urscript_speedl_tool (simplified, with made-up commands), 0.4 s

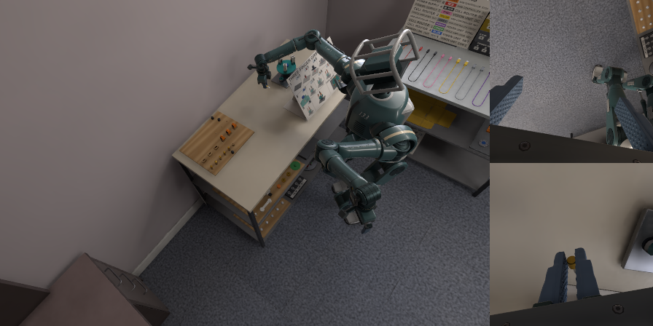R -91 1423 1389, 3 100 7, 26 -8 96, 11. L 253 1170 418, 0 100 0, -21 0 98, 110. Base. Camera 1548, -13 85 50, 99 15 0

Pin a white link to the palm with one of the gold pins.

right: speedl(in_tool([-0.079, 0.258, 0.021, 0.09, -0.77, -0.15]), a=5)
right: rq_move(239)
left: speedl(in_tool([0.000, 0.000, 0.000, 0.00, 0.00, 0.00]), a=5)
left: rq_move(0)
set_base([0.000, 0.000, 0.000])
